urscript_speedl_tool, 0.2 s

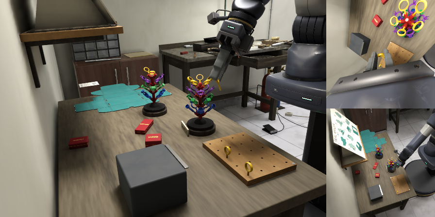R 124 155 606, -45 87 -20, 40 39 83, 21. Base. Camera 1151, -2 36 93, 100 6 0

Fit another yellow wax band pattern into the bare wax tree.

speedl(in_tool([0.258, 0.122, -0.067, -0.42, -0.23, 1.45]), a=5)
rq_move(208)
set_base([0.000, 0.000, 0.00])
